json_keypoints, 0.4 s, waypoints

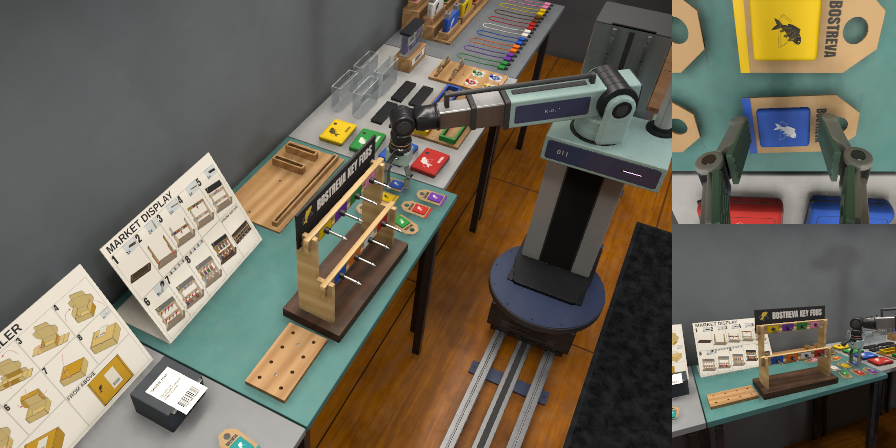R 383 -503 823, 0 0 -100, 3 -100 0, 54. Base. Camera 1893 95 2148, -64 -35 -68, -48 88 0
{"arm": {"points": [382.7, -503.6, 942.8, 381.4, -466.5, 822.8, 383.9, -540.5, 822.8]}, "base": [0.0, 0.0, 0.000]}

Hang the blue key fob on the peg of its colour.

{"arm": {"points": [382.7, -503.6, 942.8, 381.7, -475.4, 822.8, 383.6, -531.6, 822.7]}, "base": [0.1, 0.0, 0.000]}
